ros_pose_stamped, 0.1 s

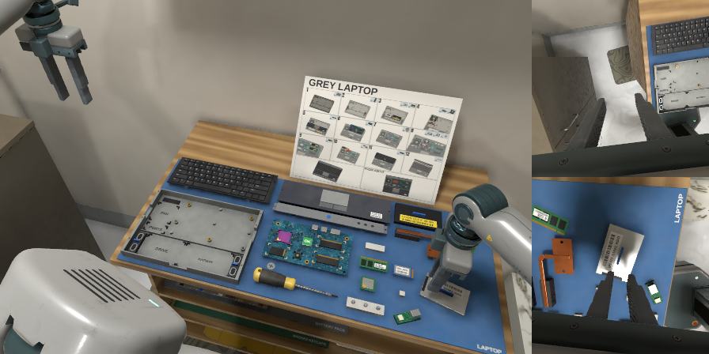R 437 -518 882, 0 1 -100, -96 28 0, 24. L 698 338 1155, 0 -1 -100, -19 -98 1, 52. Base. Camera -56 -180 1696, 69 6 -72, 8 -100 0
right_pose: {position: {x: 0.4371, y: -0.5185, z: 0.8819}, orientation: {x: -0.599, y: 0.801, z: 0.005, w: 0.003}}
right_gripper: {position: 0.0237}
left_pose: {position: {x: 0.6980, y: 0.3376, z: 1.1547}, orientation: {x: 0.996, y: -0.094, z: -0.001, w: 0.003}}
left_gripper: {position: 0.0516}
base: {forward: 0.0000, left: 0.0000, turn_left: 0.000}

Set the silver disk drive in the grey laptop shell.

right_pose: {position: {x: 0.4335, y: -0.5546, z: 0.8795}, orientation: {x: -0.534, y: 0.845, z: 0.004, w: -0.001}}
left_pose: {position: {x: 0.6980, y: 0.3375, z: 1.1547}, orientation: {x: 0.996, y: -0.095, z: -0.001, w: 0.003}}
base: {forward: 0.0000, left: 0.0001, turn_left: 0.000}
